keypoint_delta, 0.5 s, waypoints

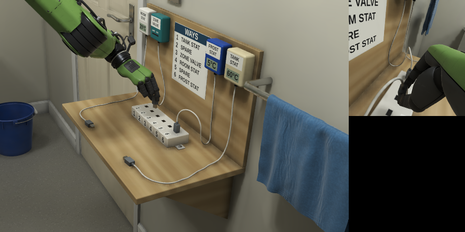R -34 515 1204, 44 89 8, 57 -20 -80, 5, tips 15 33 124, 15 61 125, 6 45 63, -10 43 56. Camera 621, 2 43 90, 100 -6 0

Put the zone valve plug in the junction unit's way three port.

R499518495521479535512487539t502514496i502487495m500500500r500500500
